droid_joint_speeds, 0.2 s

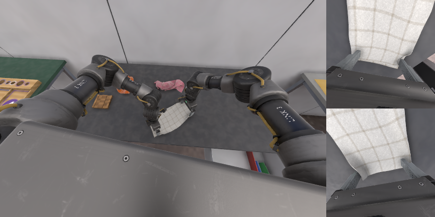R joints 78 0 -122 63 -56 3 30, 549 -72 819, 0 0 -100, 79 61 0, 110. L joints 73 15 -118 109 -63 -26 129, 362 127 819, 0 0 -100, -79 -62 0, 110. Torso joints 844. Base. Head 12 60. Camera 115 14 1523, 49 10 -87, 21 -98 0

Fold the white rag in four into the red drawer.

[0.19, 0.11, 0.13, 0.34, -0.15, -0.05, 0.14, 0.00, 0.19, 0.01, 0.10, 0.29, -0.21, 0.09, 0.29, 0.00, 0.001, 0.000, 0.000, 0.00, 0.00, 0.00]
